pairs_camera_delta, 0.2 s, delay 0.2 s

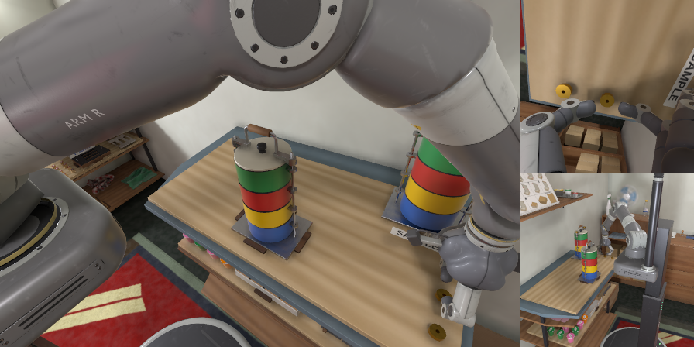R 374 236 496, 11 78 62, 43 -60 68, 35, tips 0 -30 158, 30 122 159, 0 28 160, -30 124 157. Base. Camera 582, -11 -78 -62

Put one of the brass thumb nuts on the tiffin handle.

position x=+5 y=+22 z=+18 rotation rx=+0.0 ry=+0.1 rz=-0.1 grip=-13 thumb thumb_x=+0 thumb_y=+5 thumb_z=+0 index index_x=+0 index_y=+3 index_z=-3 middle middle_x=+0 middle_y=-8 middle_z=+0 ring ring_x=+0 ring_y=+0 ring_z=+0 | base forward=+0 left=+0 turn_left=+0.0
